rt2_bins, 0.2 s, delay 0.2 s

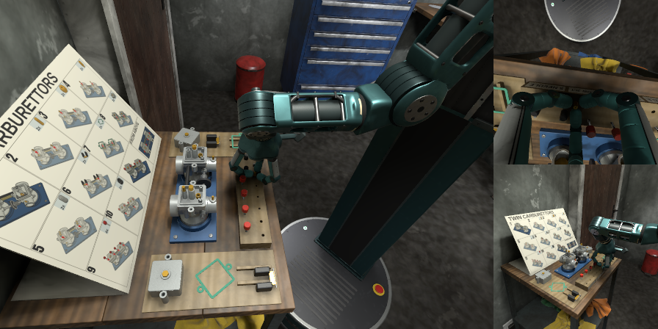R 307 -239 25, 0 0 -100, 87 49 0, 14, tips 0 -15 136, 13 8 137, -13 8 136. Base. Camera 657 40 520, -52 -46 -72, -72 69 8

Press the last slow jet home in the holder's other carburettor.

0 128 128 128 128 128 128 255 128 131 128 125 127 128 131 126 128 128 128 128
